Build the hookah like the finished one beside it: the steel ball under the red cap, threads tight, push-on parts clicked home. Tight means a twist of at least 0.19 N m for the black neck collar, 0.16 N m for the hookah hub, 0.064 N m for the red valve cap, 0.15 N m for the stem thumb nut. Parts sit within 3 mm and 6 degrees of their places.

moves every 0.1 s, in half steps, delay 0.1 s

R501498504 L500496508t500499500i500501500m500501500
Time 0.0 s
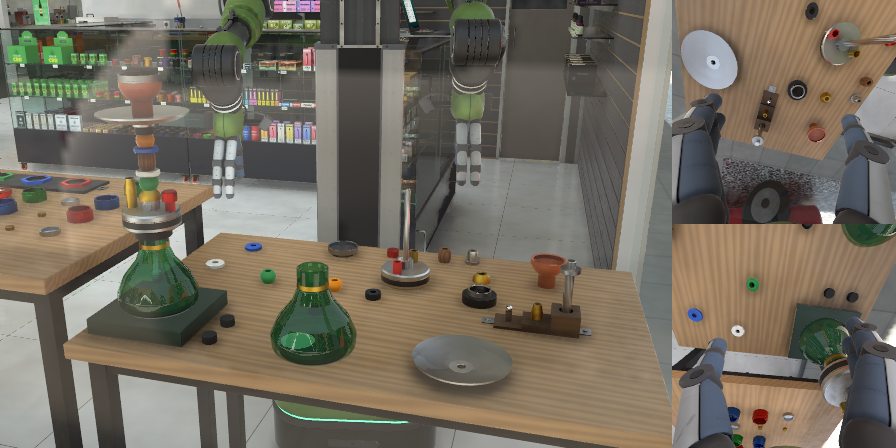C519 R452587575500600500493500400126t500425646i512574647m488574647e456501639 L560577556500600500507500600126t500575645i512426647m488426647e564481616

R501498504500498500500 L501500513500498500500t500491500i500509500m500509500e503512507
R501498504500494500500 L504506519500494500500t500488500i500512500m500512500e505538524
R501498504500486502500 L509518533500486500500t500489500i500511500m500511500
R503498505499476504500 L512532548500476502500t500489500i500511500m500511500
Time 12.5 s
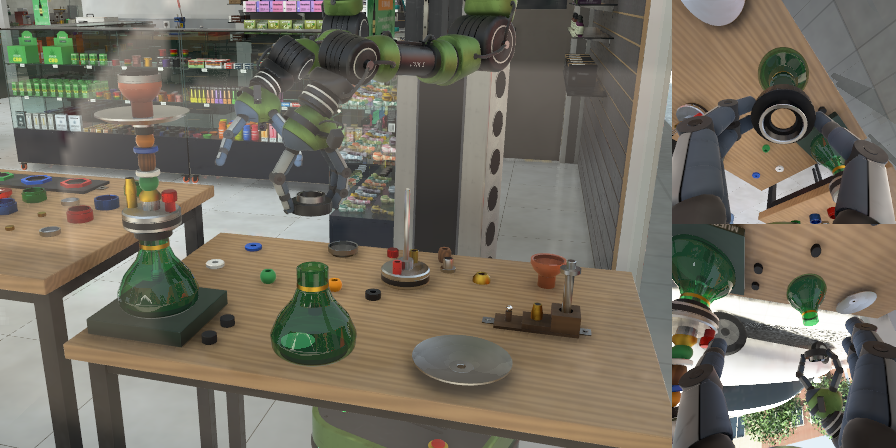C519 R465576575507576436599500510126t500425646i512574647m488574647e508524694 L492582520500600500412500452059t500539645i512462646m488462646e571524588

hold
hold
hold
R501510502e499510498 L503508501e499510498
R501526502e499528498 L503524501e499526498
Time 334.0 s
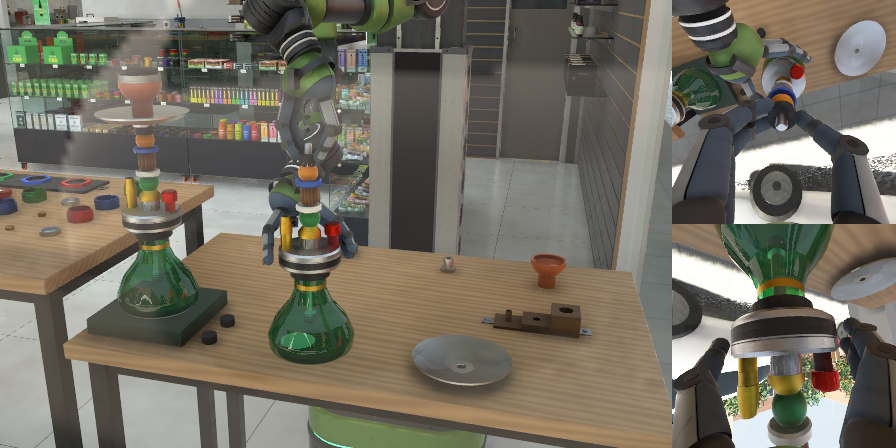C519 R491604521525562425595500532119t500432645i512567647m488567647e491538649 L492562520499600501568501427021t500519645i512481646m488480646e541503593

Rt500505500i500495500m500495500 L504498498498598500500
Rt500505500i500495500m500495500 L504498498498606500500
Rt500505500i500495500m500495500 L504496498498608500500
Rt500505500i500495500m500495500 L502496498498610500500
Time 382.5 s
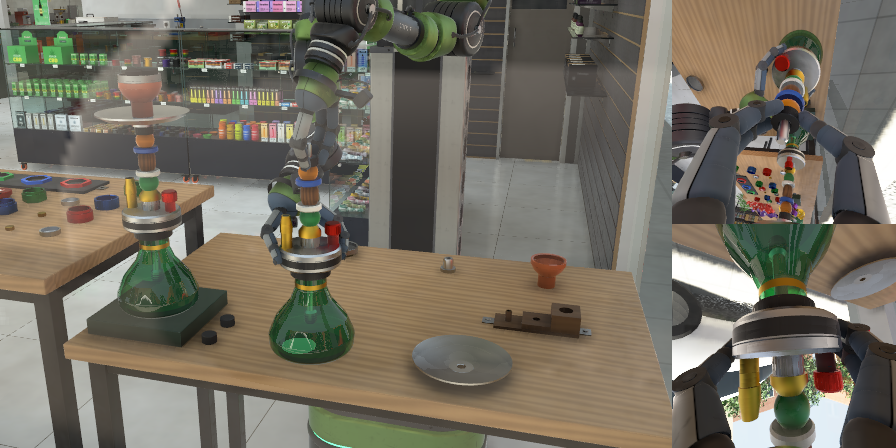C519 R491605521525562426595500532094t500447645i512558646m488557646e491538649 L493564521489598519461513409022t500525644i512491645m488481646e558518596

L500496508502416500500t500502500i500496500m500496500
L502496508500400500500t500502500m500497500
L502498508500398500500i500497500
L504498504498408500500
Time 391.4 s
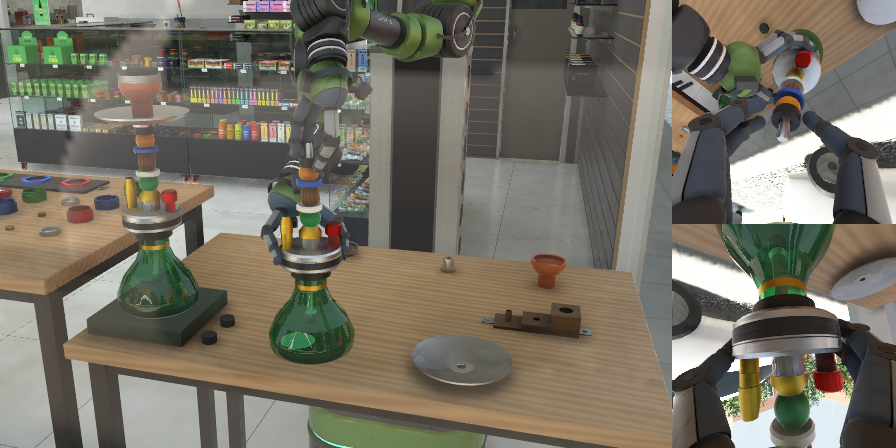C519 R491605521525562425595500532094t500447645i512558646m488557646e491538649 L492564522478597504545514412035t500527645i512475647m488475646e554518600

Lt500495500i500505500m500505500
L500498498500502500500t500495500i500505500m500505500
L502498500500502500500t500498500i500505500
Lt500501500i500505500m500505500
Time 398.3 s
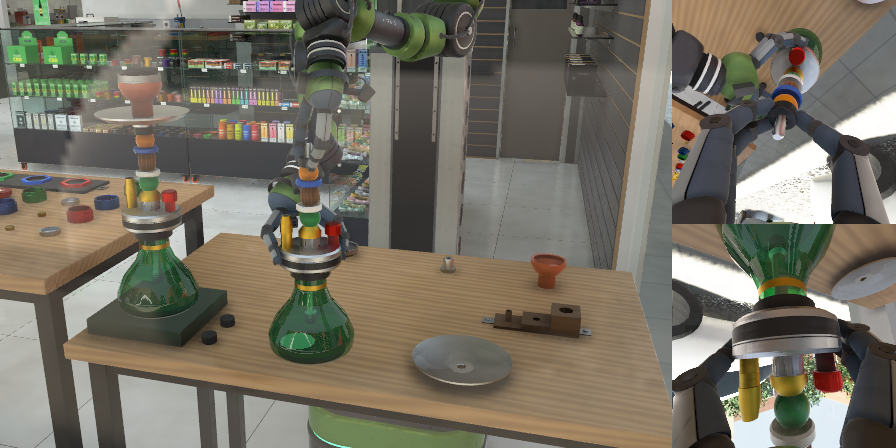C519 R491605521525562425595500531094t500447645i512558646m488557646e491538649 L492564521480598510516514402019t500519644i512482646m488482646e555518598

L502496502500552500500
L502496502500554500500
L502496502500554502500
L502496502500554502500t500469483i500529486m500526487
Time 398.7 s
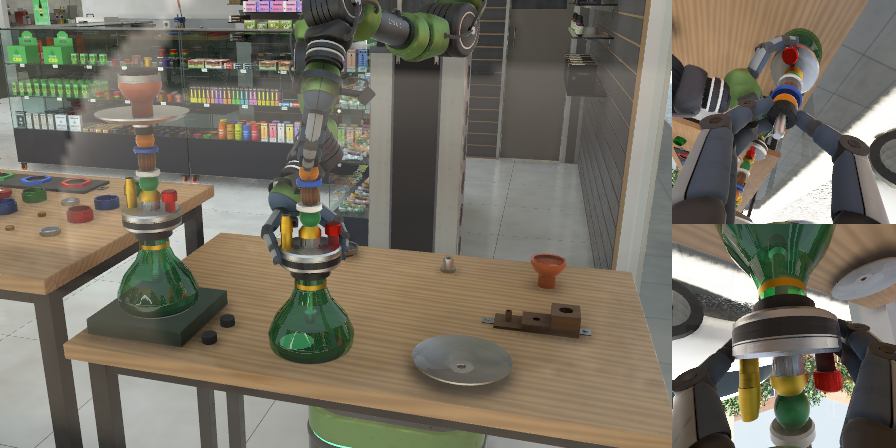C519 R491604521524562425595500531094t500447645i512558646m488557646e491538649 L491564521485598516486514402019t500519644i512481647m488483646e556518597

L502498500500552502500
L502498502500550500500
L502498502500544500500
L504498502500530500500
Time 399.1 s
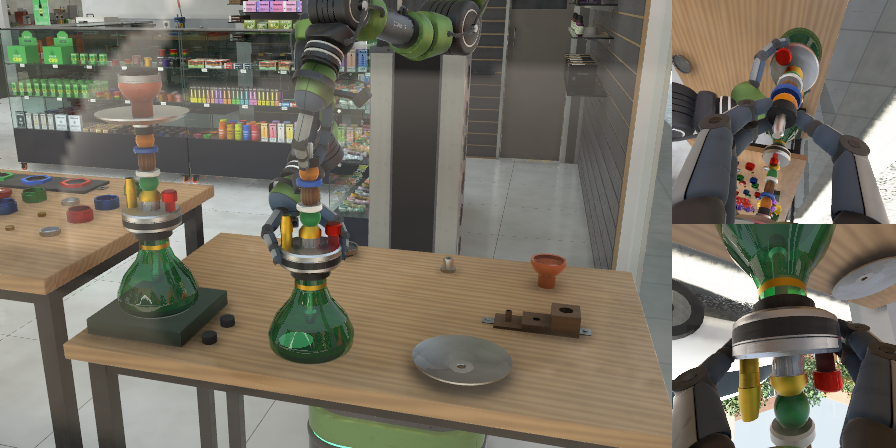C519 R491604521524562425595500531094t500447645i512558646m488557646e491538649 L491564521489598519463514408019t500518644i512481647m488483646e556516595

hold
hold
L506496502500504502500
hold
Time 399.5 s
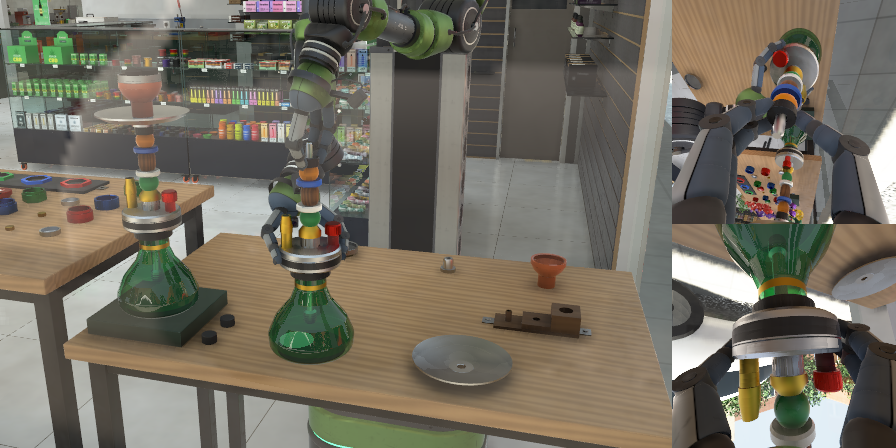C519 R491604521524562425595500531094t500447645i512558646m488557646e491538649 L491564521491598520455514412019t500518644i512481647m488483646e556516594

hold
Lt500469484i500531485
Lt500484493i500516494m500514494
L504498502500500500500t500500499i500501500m500501500
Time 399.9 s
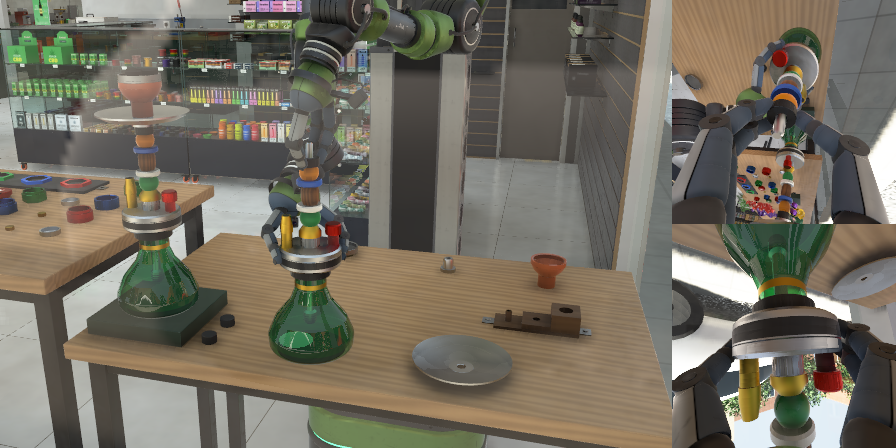C519 R491604521524562425595500531094t500447645i512558646m488557646e491538649 L491564521490598520454513412019t500518644i512481647m488483646e557516594

Lt500501500i500499500m500499500
L504498502500498500500t500502500i500497500m500497500
L506498502500484500500t500503500i500497500m500496500
L508498504502458500500t500506501i500493500m500492500
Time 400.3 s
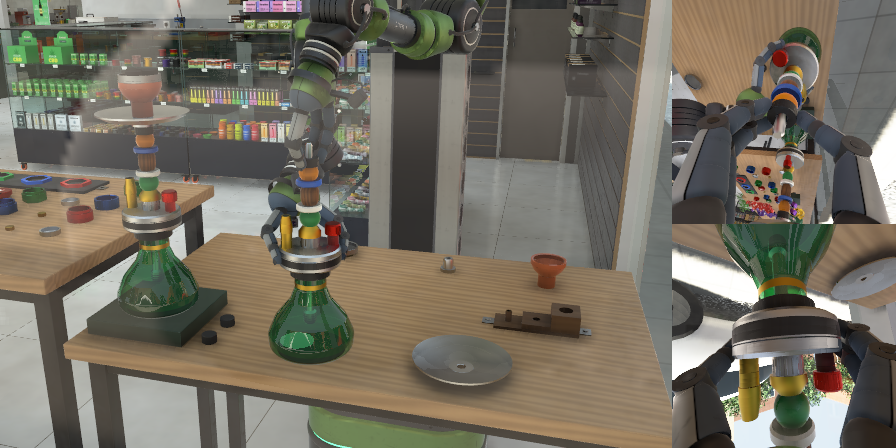C519 R491605521524562425595500531094t500447645i512558646m488557646e491538649 L491564521490598519455513412025t500521644i512478647m488480647e557516595

L508498504502428500500t500508501m500492499
L506498506500404500500t500505501i500496499
L504498506500390500500m500498500
L502496506498384500500
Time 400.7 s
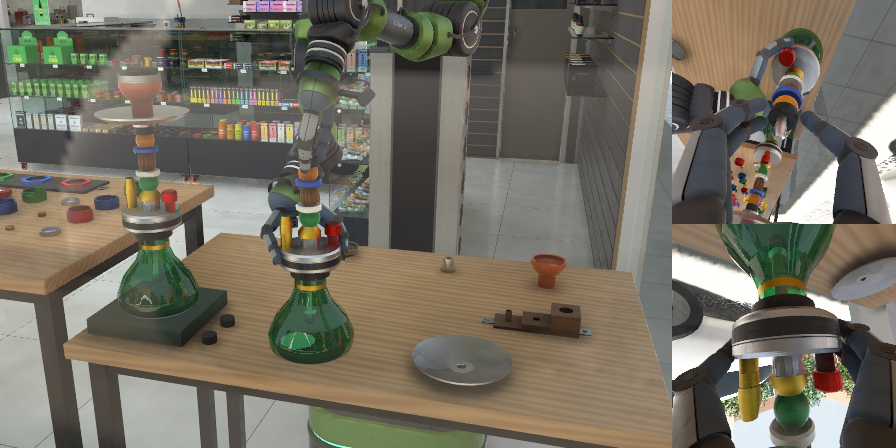C519 R491605521525562425595500531094t500447645i512558646m488557646e491538649 L492564521482597513503514401039t500528645i512472646m488472646e556518598

L502496504498390500500
L502498504498404500500
L504498502500428500500
L502498502500454500500
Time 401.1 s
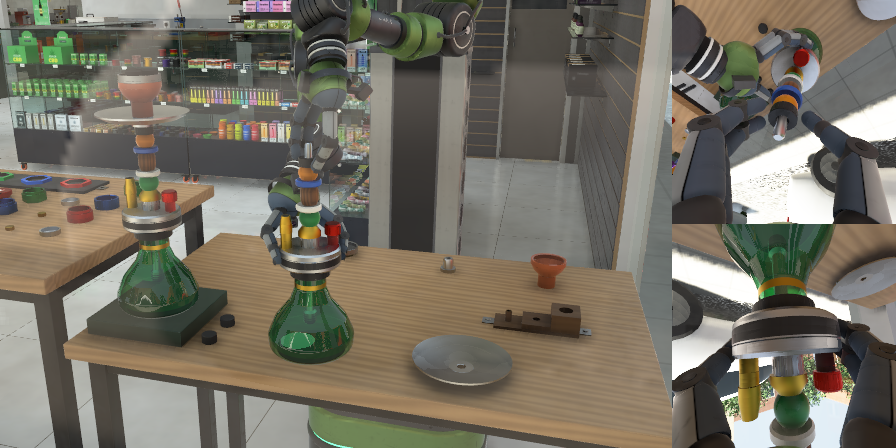C519 R491605521525562425595500531094t500447645i512558646m488557646e491538649 L492564521477597502553514417039t500528645i512472646m488472647e553517599

L502498502500476500500
L502498504500488500500
hold
hold
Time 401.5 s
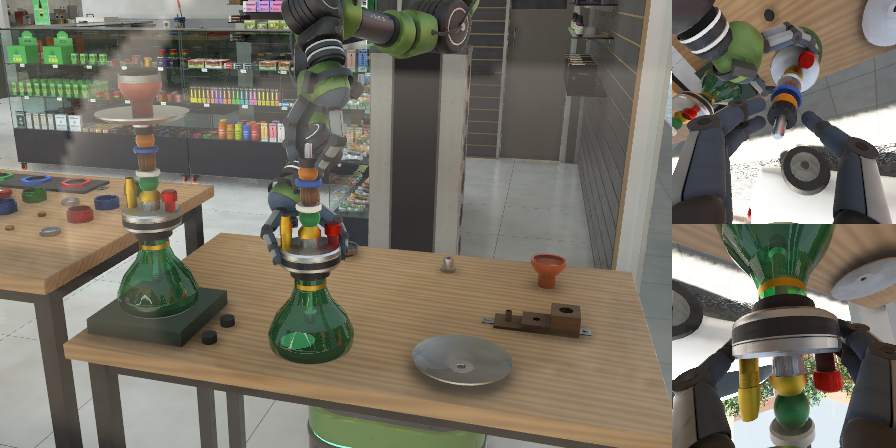C519 R491605521525562425595500531094t500447645i512558646m488557646e491538649 L492564521477597498566514426039t500528645i512472646m488472647e552516599

hold
hold
Lt500496500i500504500m500505500
hold
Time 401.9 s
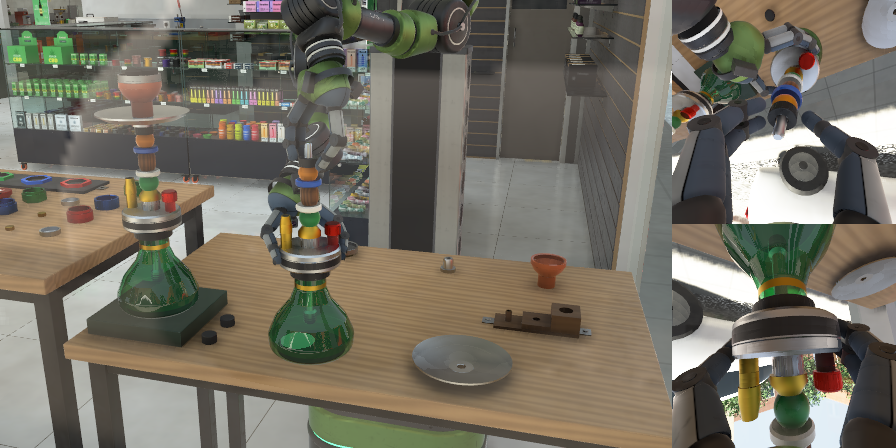C519 R491605521525562425595500531094t500447645i512558646m488557646e491538649 L492564521477597498566514426038t500528645i512473646m488473647e552516599

Li500504500m500505500
Lt500496500i500504500m500505500
Li500504500m500505500
Lt500496500i500504500m500505500
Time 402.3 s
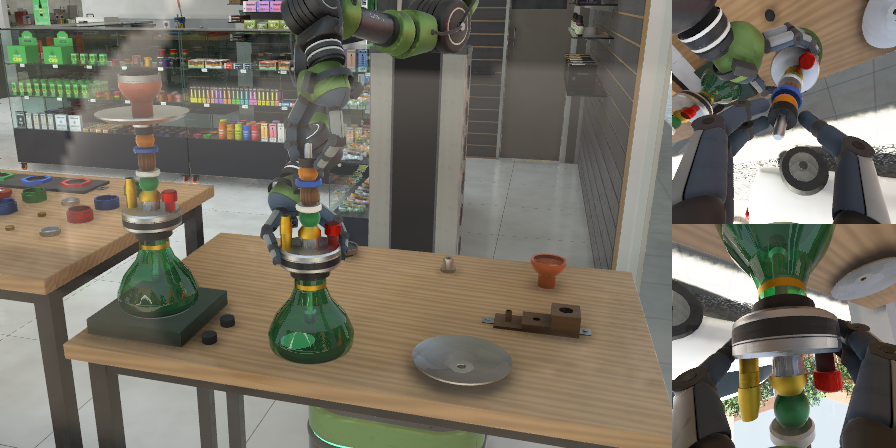C519 R491605521525562425595500531094t500447645i512558646m488557646e491538649 L492564521477597498566514426027t500523645i512478646m488479647e552516599

Lt500501500i500504500m500502500
Li500504501m500500499
Lt500499500i500499500m500502499
Lt500485495i500509496m500512496
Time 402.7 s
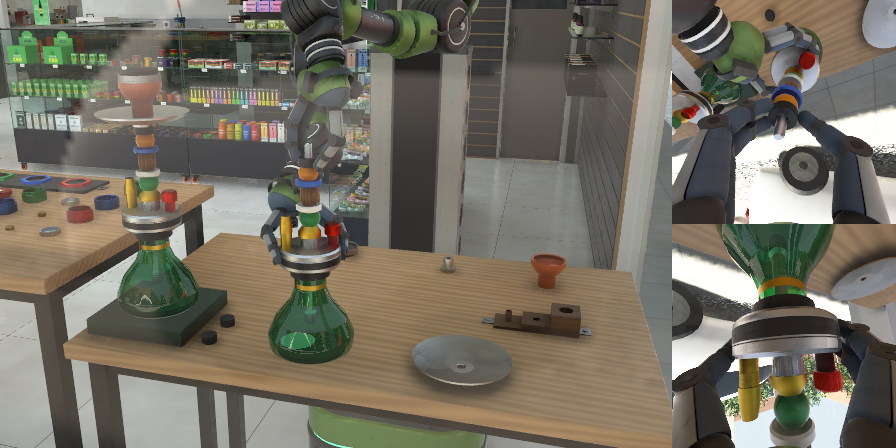C519 R491605521525562425595500531094t500447645i512558646m488557646e491538649 L492564521477597498566514426026t500523645i512480647m488480646e551516599

Lt500473489i500519492m500521492
Lt500470485i500523490m500525489
Li500523490m500525489
L502496504t500469483i500526488m500528487
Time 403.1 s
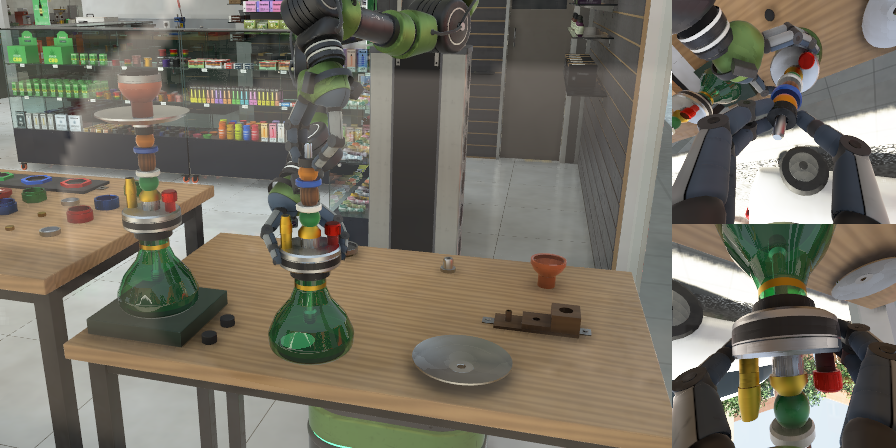C519 R491605521525562425595500531094t500447645i512558646m488557646e491538649 L492564521477597498566514426021t500520644i512481646m488482646e552516599

L502496504500502500500t500469483
hold
L502496504500502500500
L502496504500502500500
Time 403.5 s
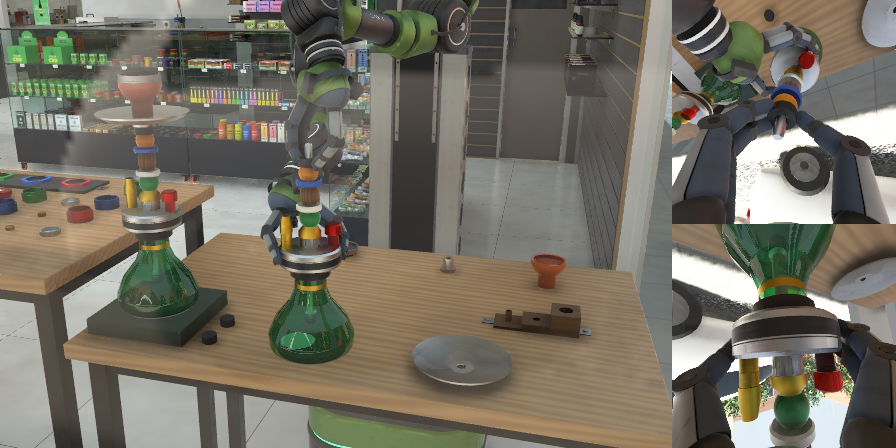C519 R491605521525562425595500532094t500447645i512558646m488557646e491538649 L492564521478597498565514425021t500519644i512481646m488482646e552516599

L502496504500514500500
L502496504500534500500
L502496502500548500500
L502496502500554500500
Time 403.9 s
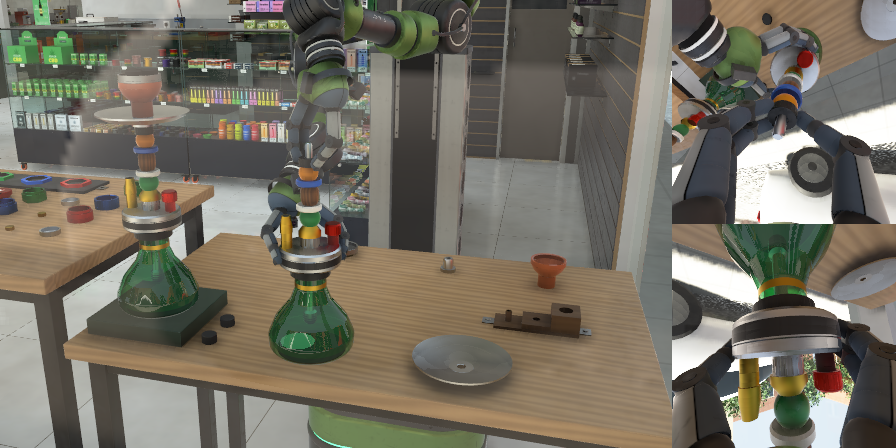C519 R491604521525562425595500532094t500447645i512558646m488557646e491538649 L492564521478598503550514415020t500519643i512480646m488484646e553517599

L502496502500554500500
L504496502500554500500t500470484i500528487m500525488
L502498502500554502500
L502498502500554502500
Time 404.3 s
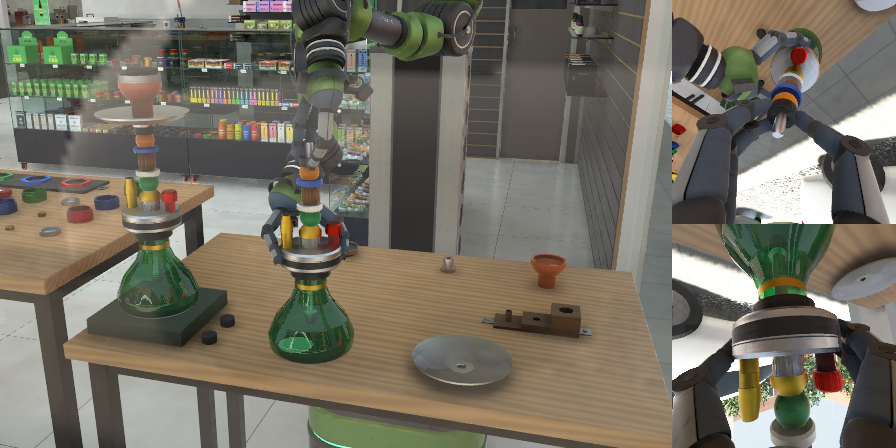C519 R491604521524562425595500531094t500447645i512558646m488557646e491538650 L491564521480598509523514404019t500518643i512479646m488485646e554518598

L504498502500554502500
L504498502498554500500
L504498502498554500500
L504498502500554500500t500471485i500531486
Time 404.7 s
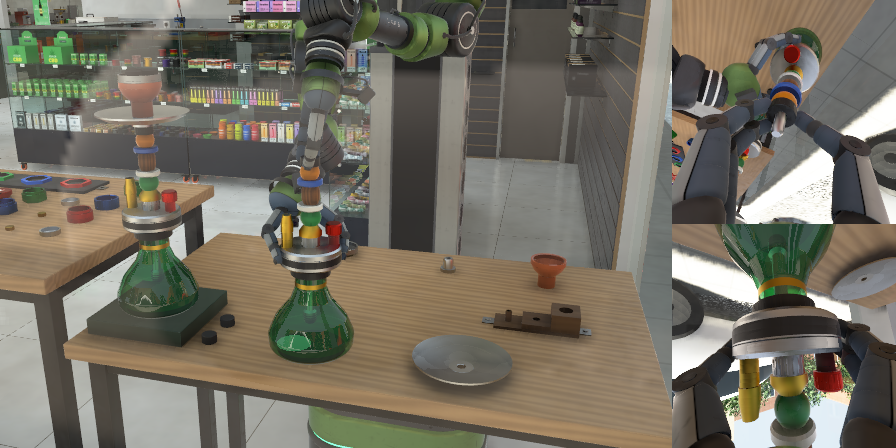C519 R491604521524562425595501531094t500447645i512558646m488557646e492538650 L491564521484598514494513401017t500518643i512479646m488489645e556518598

L504498502500554500500m500520490
L504498500500552502500
L506498500500550502500i500532485m500515492
L506498500500546500500m500512494
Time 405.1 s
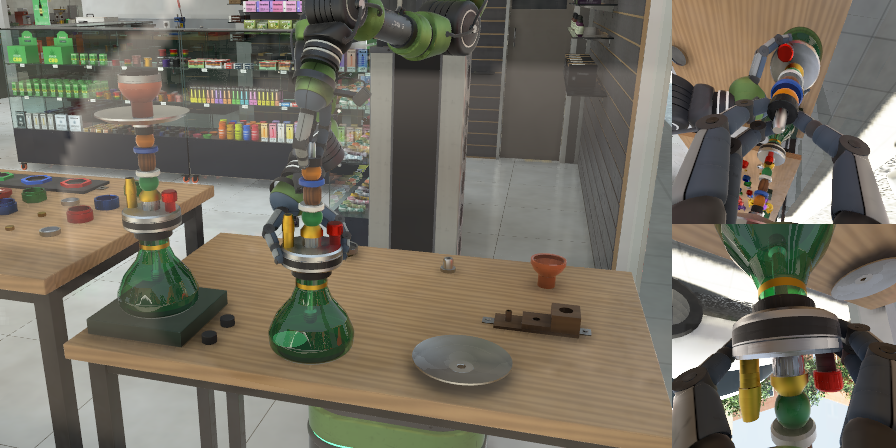C519 R491604521524562425595501532094t500447645i512558646m488557646e492538649 L491564521487598518468514406013t500516642i512478646m488494642e556517596

L508498500500536500500t500473486i500534484m500509495
hold
Li500535482m500505497
hold
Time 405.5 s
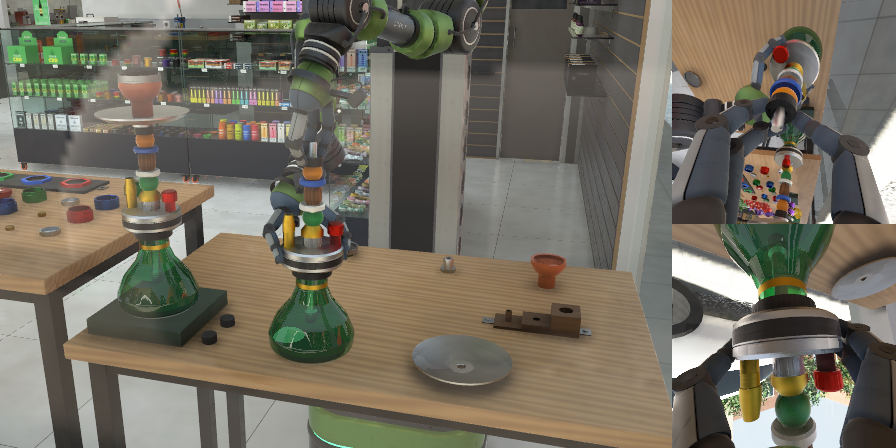C519 R491604521524562425595501531094t500447645i512558646m488558646e492538649 L491564521490597520455514412012t500516642i512477647m488496641e556516594

L508500502500504500500
hold
Lt500474487i500536482m500504499
Lt500480491i500529488m500503499
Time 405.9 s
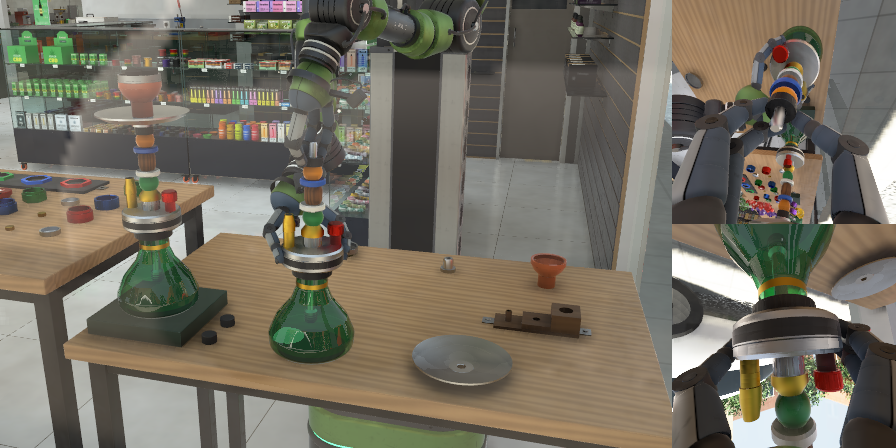C519 R491604521524562425595501531094t500447645i512558646m488558646e492538649 L491564521490597520454514412011t500515642i512477647m488497641e556516594

Lt500493498i500511497m500501500
Lt500501500i500499500m500499500
L508500500t500502500i500498500m500497500
Lt500503500i500497500m500496500
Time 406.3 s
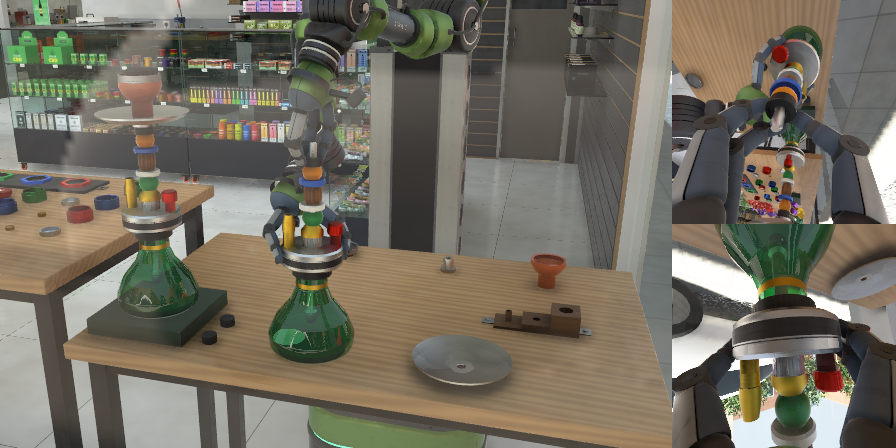C519 R491604521524562425595501531094t500447645i512558646m488558646e492538649 L491564521490597520454514412015t500518643i512475647m488496642e556516594

Lt500503500i500497500m500494500
Lt500511502i500494500m500478504
Lt500511502i500497499m500471505
Lt500508502m500467505
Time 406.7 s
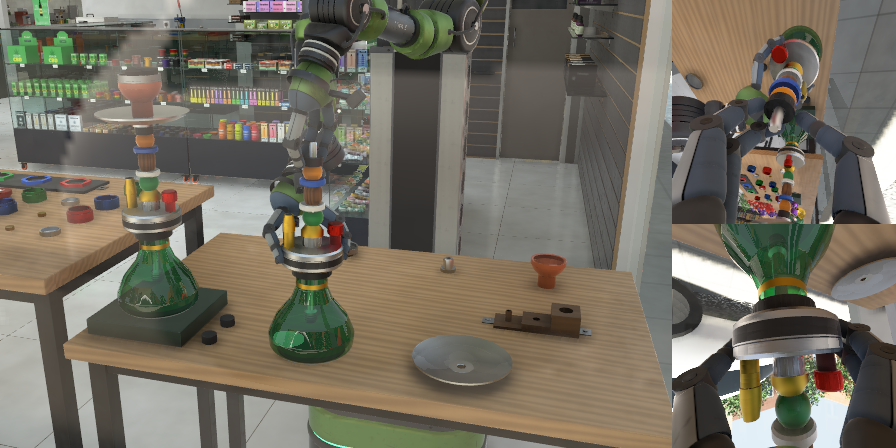C519 R491604521524562425595501532094t500447645i512558646m488558646e492538649 L490563521490597520454513412030t500526644i512470647m488489642e556516594

Lm500467504
Lm500487502
Lm500503501
Lm500510500
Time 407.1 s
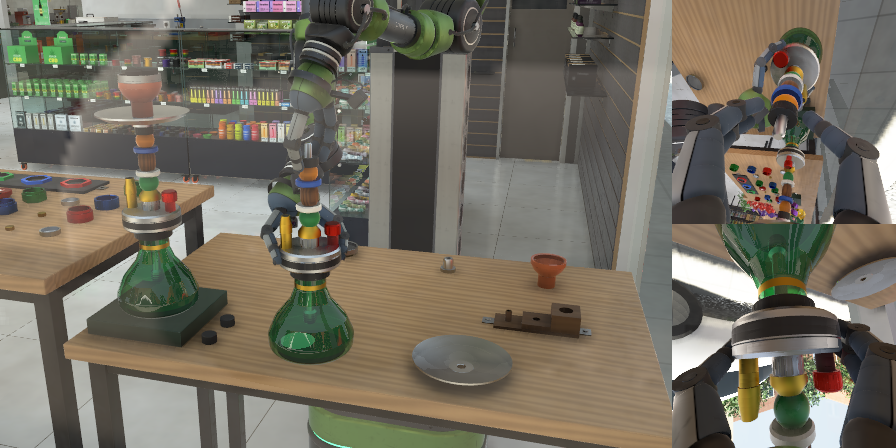C519 R491605521525562425595500532094t500447645i512558646m488557646e491538649 L491564521491597520454514412045t500530645i512471646m488464647e557516594

Lm500509500
hold
hold
hold
